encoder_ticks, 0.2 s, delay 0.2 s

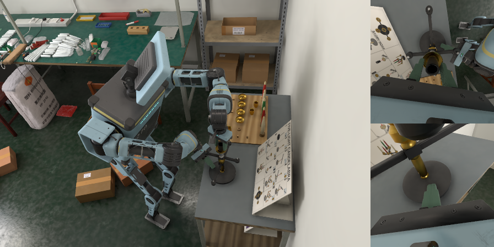R joints 106 -15 -128 92 -141 97 -39, 461 48 32, 81 -24 -54, -29 -96 -1, 0. L joints 119 17 -87 84 -84 96 147, 519 49 249, 1 0 -100, -98 19 -1, 40. Torso joints 443. Base. Camera 950 -772 1445, -41 54 -73, 86 49 -12
3249,1877,597,3098,444,3152,1600,0,3405,2240,1063,3003,1090,3139,3715,40,443,0,0,2048

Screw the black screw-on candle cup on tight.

3239,1884,591,3083,449,3123,1589,0,3405,2238,1062,2992,1093,3139,3772,15,442,0,0,2048
